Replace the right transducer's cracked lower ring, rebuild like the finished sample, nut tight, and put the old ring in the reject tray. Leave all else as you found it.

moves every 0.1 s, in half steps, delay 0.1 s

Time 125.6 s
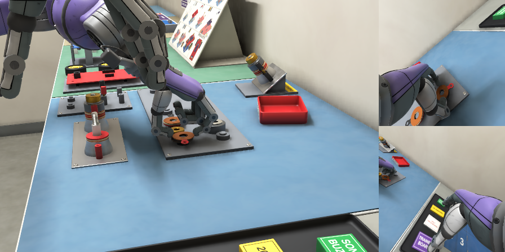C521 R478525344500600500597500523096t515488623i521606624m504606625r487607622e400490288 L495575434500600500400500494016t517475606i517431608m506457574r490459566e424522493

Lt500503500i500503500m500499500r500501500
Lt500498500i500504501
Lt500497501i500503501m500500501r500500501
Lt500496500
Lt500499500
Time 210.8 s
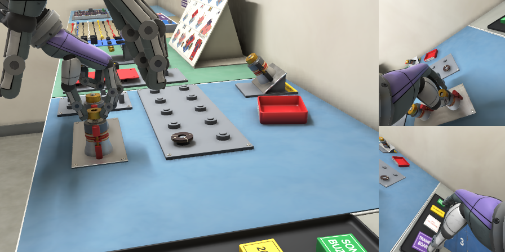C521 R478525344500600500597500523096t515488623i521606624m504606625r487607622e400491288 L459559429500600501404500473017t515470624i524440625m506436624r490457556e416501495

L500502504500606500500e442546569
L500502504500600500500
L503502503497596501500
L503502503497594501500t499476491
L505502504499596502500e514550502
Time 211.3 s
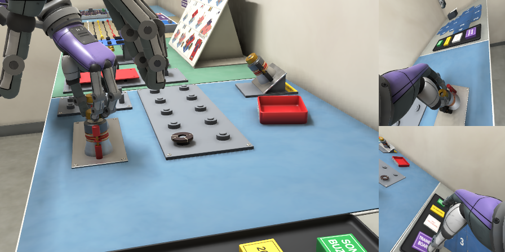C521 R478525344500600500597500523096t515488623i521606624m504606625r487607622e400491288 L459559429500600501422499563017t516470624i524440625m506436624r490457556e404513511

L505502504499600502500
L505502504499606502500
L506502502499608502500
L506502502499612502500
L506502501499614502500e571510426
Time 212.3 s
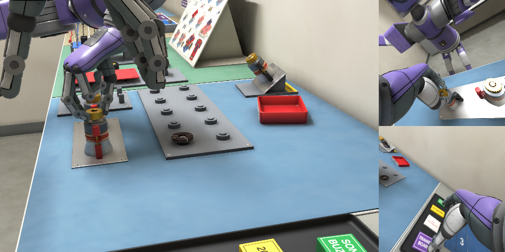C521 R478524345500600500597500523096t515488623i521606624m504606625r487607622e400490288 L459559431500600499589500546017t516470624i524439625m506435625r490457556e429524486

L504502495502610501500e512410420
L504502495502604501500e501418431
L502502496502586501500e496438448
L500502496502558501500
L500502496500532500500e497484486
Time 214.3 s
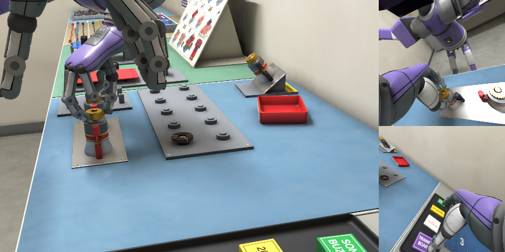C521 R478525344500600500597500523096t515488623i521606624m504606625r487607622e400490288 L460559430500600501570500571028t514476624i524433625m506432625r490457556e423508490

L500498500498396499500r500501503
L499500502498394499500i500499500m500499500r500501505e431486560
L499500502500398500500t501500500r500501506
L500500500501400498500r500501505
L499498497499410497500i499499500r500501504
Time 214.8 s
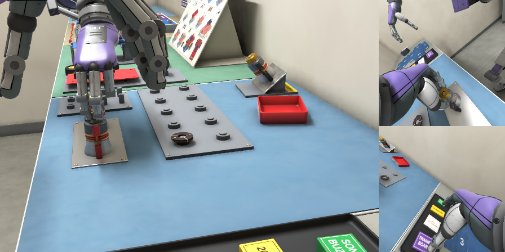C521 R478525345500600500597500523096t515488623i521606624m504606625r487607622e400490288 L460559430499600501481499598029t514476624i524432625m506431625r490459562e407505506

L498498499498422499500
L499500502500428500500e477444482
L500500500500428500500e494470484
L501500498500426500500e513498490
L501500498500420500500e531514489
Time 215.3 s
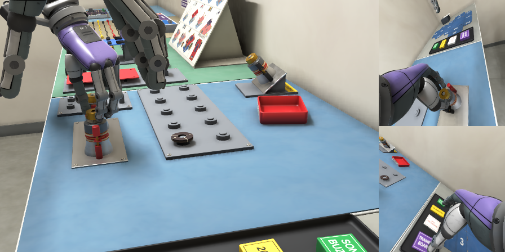C521 R478525344500600500597500523096t515488623i521606624m504606625r487607622e400490288 L459559430500600501420499559030t515476624i523431625m506431625r490460566e399491504

L502500501498410499500e549524477
L502500501499400497500e570534463
L503500499501394498500e586542446
L501500498500394500500
L498502499499396502500
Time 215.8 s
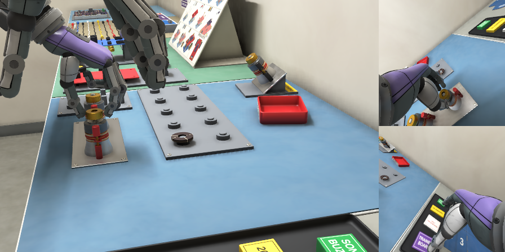C521 R478525344500600500597500523096t515488623i521606624m504606625r487607622e400490288 L460559430500600500402500478030t515476624i523431625m506431625r490460566e413498497

L500500500502396501500e547476409
L500500500502394501500
L500500500502396501500e534494425
L498502499501396503500e522486429
L499500497500402500500e513484438
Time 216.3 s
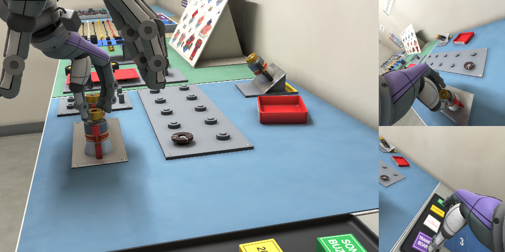C521 R478525344500600500597500523096t515488623i521606624m504606625r487607622e400490288 L460559430500600500464500407030t515476624i523431625m506431625r490460566e426496475

L501500498500420500500e508488456
L500500500500442500500e501484468
L500500500500472500500
hold
L500500500500500500500
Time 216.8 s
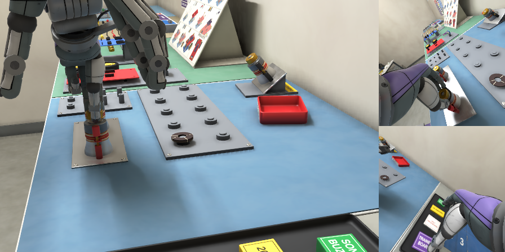C521 R478525344500600500597500523096t515488623i521606624m504606625r487607622e400490288 L459559430500600500526500403030t515476624i523431625m506431625r490460566e428492464

hold
Lt500496500i500502500m500503500
Lt500490500i500508500m500509500
Lt500489500i500510500m500511500
L501500503500502500500t500499500i500505501m500501500
L502502501500504500500t501489496i499501499m500504497r500499499
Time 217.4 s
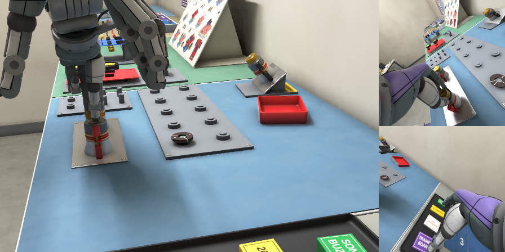C521 R478525344500600500597500523096t515488623i521606624m504606625r487607622e400490288 L459559430500600500526500403021t515472625i524436626m506435627r490460566e428492464

L501502498500508500500t502479492i499505497m500508495r500500497
L500500500500520500500t502478492r500500497
L499500502500540500500t501484495i499505498m500508497r500500497
L499500502500562500500t500484495r500500497
L501500503500584500500t501481494i499507498m499510496r500500497e477484538
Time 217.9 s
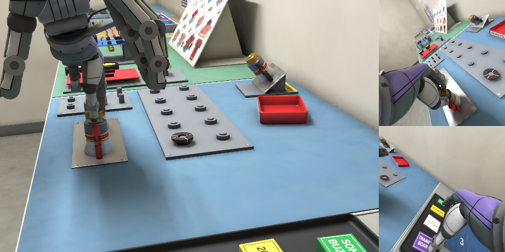C521 R478525344500600500597500523096t515488623i521606624m504606625r487607622e400490288 L459559430500600500503500400019t516470624i524436625m506435625r490460562e427491466

L501500503500598500500t501478493i499508498m499511496r500499497
L501498503500604500500t501477491i499508497m500511495r500499497
L501500503500606500500e473526589
L501500503500606500500r500499498e473554604
L501498503498606499500t500476491i499507498m500510496
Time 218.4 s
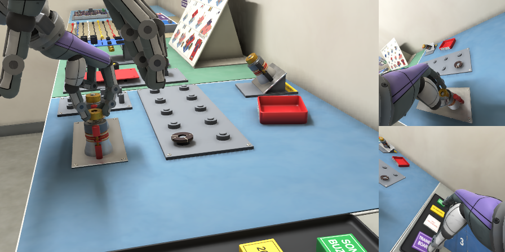C521 R478524344500600500597500523096t515488623i521606624m504606625r487607622e400490288 L459559430499600501423500436018t517470624i524437624m506436624r490459558e421491481

L503498503498606499500
L503498503500606500500r500499499
L504498502500604500500
L504500502498606499500e449548563
L504500502496600498500
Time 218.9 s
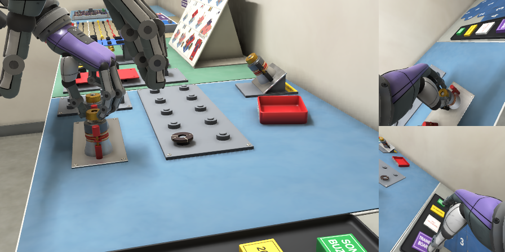C521 R478524344500600500597500523096t515488623i521606624m504606625r487607622e400491288 L459559430499600501404498528019t517470624i524437624m506436624r490457556e409506505

L504498502498594499500
L506498502498592499500
L506500501498592499500t499477492e520552498
L504500500498596499500
L504500500498602499500
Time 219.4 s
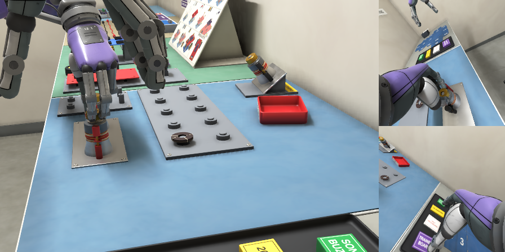C521 R478525344500600500597500523096t515488623i521606624m504606625r487607622e400490288 L459559430500600501459499591019t517470624i524436624m506436624r490457556e405517511

L504500500497604501500
L503500497499604502500e567518440
L503500497500608500500
L502500496500606500500e563496425
L501500498500606500500t497478492i498509497
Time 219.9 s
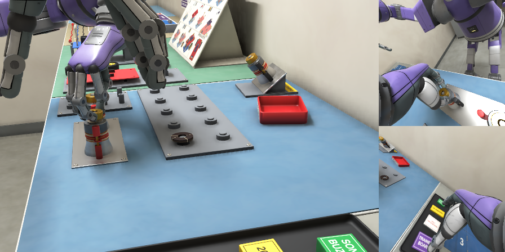C521 R478525344500600500597500523096t515488623i521606624m504606625r487607622e400490288 L459559430500600500551500586019t517469624i524435625m506436625r490457556e420525499

L501500498500606500500e552488418
L502500496502604501500e537460422
L500500496502604501500e528434425
L499498497502606501500e517420425
L499498497502606501500e503416432
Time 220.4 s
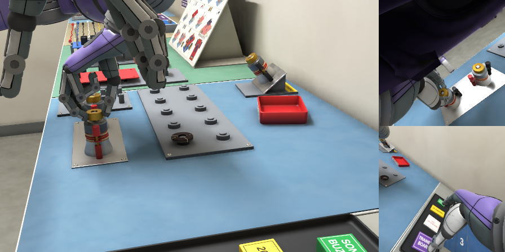C521 R478525344500600500597500523096t515488623i521606624m504606625r487607622e400490288 L460559430500600500600500506019t516469624i524435624m506435625r490457556e432517479

L498498499502594501500e496426444
L500498500500574500500e494450463
L500498500500548500500
hold
hold
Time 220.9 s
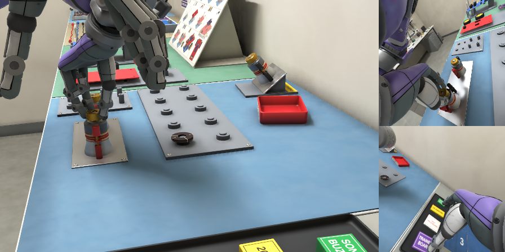C521 R478525344500600500597500523096t515488623i521606624m504606625r487607622e400490288 L460559430500600500582500443019t515469624i524436624m506435625r490457556e432502467

hold
hold
L498500499500494500500t499484495i499506499m500508497
L498500499500482500500t500495499i500502500m500502499e497496503
L498498499500462500500t500501500i500499500m500499500
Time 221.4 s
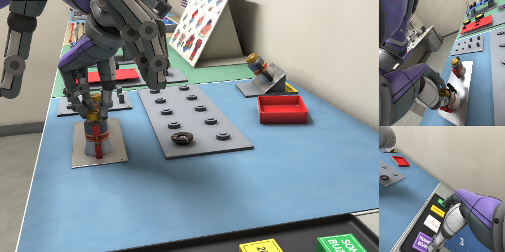C521 R478525344500600500597500523096t515488623i521606624m504606625r487607622e400490288 L460559430500600500584500446020t515470624i524436625m506435625r490457556e432502467

L498500499500442500500t500501500i500498500m500499500
L500500500500420500500t500501500i500498500m500498500e492504529
L502500501500404500500t500501500i500498500m500498500
L500500500500398500500e477502560
L499502502498396499500e472520580
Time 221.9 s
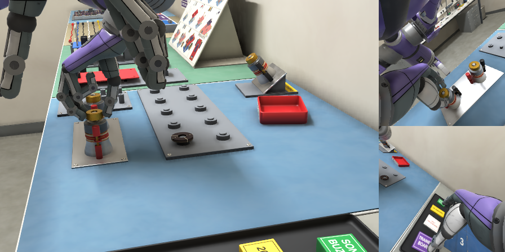C521 R478525344500600500597500523096t515488623i521606624m504606625r487607622e400490288 L460559430500600501599500512025t515472624i524432625m506432625r490457556e430503473

L499500502498396499500i500501500e465534592
L499500502498394499500t500502500r500501503e457540595
L500498500500398500500
L500498500498398499500t500502500r500501504
L500498500498394499500i500499500r500501504
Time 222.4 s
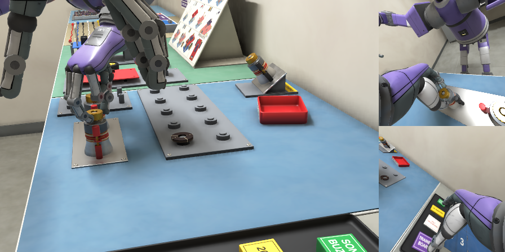C521 R478525344500600500597500523096t515488623i521606624m504606625r487607622e400490288 L460559430500600501547499588027t515474624i524433625m506431625r490458558e421509494

L499500502498396499500r500501505
L499500502498398499500i499498500r500501504e436472542
L500500500501402498500r500501503
L500498500501410498500r500500502
L498498499498422499500m500499500
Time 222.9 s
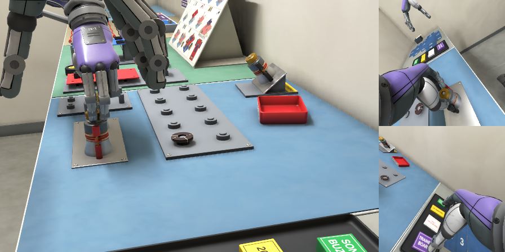C521 R478525344500600500597500523096t515488623i521606624m504606625r487607622e400490288 L460559430500600501456499590029t515475624i523431625m506431625r490460565e404502507

L498500499498426499500r500500501e477446482
L498500499500426500500e494470484
L501500498500426500500e511496489
L503500499500420500500e531514489
L502500501500410500500e551524478
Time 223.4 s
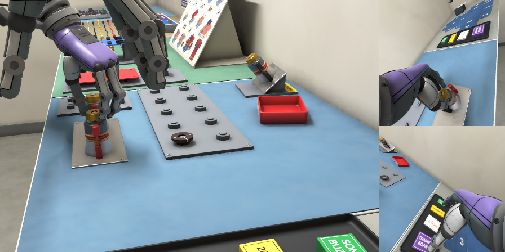C521 R478525344500600500597500523096t515488623i521606624m504606625r487607622e400490288 L459559430500600501409499541029t515475624i523431625m506430625r490460566e400491504

L502500501499398497500e570534463
L503500499499396497500e584542447
L501500498500394500500
L501500498501396503500
L498500499502394501500e548478408
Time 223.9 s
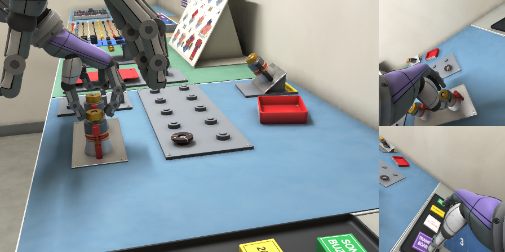C521 R478525344500600500597500523096t515488623i521606624m504606625r487607622e400490288 L460559430500600500412500452030t514476624i523431625m506430625r490460566e417499493

L498500499502392501500t501500500
L500500500500394500500e534496425
L500502500499396502500e522486429
L500502500502400501500i500500501e513482440
L500500500502420501500e508488456
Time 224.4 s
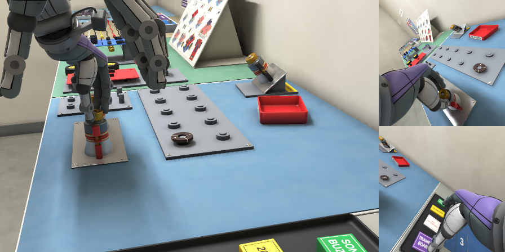C521 R478525344500600500597500523096t515488623i521606624m504606625r487607622e400490288 L459559430500600500491500400030t515476624i523431625m506430625r490460566e427495472

L500500500500442500500e500484470
L500500500500470500500
hold
hold
Lt500499500i500502500m500501500
Lt500494500i500506500m500506500
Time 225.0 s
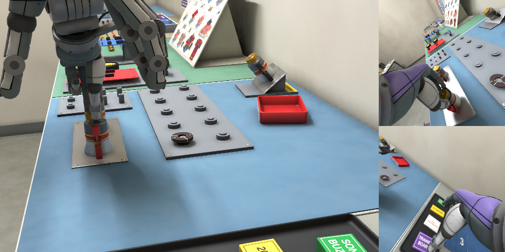C521 R478525344500600500597500523096t515488623i521606624m504606625r487607622e400490288 L459559430500600500526501403030t515476624i523431626m506430625r490460566e428492464

L500500500500502500500t500489500i500506500m500512500
L500500500500504500500i500507499m500510500
L500500500500508500500t500499499i500502499m500501499
L500502500500516500500t501489496i499506498m499504496r500500499
L501502498500536500500t501479493i499510497m499509495r500500497
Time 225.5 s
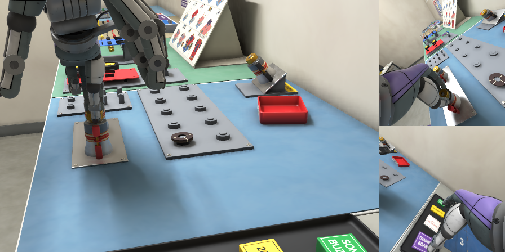C521 R478525344500600500597500523096t515488623i521606624m504606625r487607622e400490288 L459559430500600501522501402021t516472625i524436626m506435626r490460566e428492465

L500500500498558499500t501477493i499511497m500510496
L500500500498578499500t501483494i499509497m500508497r500500497e481486535
L500500500500596500500t501482494i498509497m500509497r500500497
L502500501500604500500t501479493i498510497m500510496
L500500500500606500500t502477492i498511497m500511496r500500497e473522584
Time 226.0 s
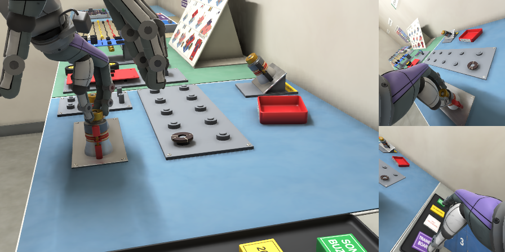C521 R478525344500600500597500523096t515488623i521606624m504606625r487607622e400490288 L459559430500600500456500410019t516471624i524437625m506436625r490460561e424490472

L500500500500606500500t502475491i498512496e473548599
L502500501500604500500m499511495r500499497
L502500501500602500500
L501500503500604500500
L501500503499602502500r500499499
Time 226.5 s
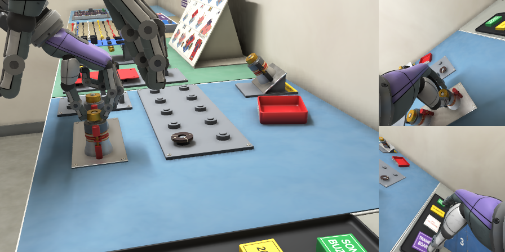C521 R478525344500600500597500523096t515488623i521606624m504606625r487607622e400490288 L459560430500600501401500487018t516471624i524438625m506437625r490459557e415500496

L501500503499602502500
L504500502498598499500e462540543
L504500502498596499500t501475491m500510496r500499499
L504500502499590502500
L504500502499588502500e517550501
